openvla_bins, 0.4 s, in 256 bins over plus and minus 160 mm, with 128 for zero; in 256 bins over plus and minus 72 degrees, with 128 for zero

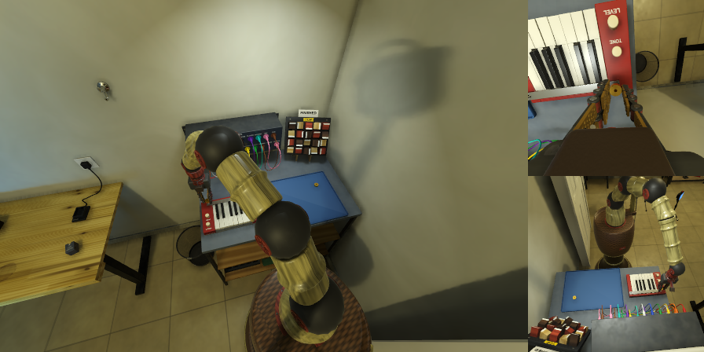R -301 122 1033, 0 65 76, -99 13 -11, 24. Base. Camera 960, 0 -64 -76

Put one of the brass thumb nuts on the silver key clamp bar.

129 128 129 128 128 128 36 128 128 128
